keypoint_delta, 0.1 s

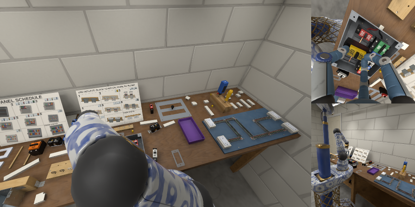R -239 587 278, 1 100 -1, -25 1 97, 27, tips 0 -45 148, 6 8 146, -6 7 146. Base. Camera 1625, 0 67 74, 100 0 0

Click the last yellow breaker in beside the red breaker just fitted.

R500504500494501516501500487t500532490i491480489m510479489
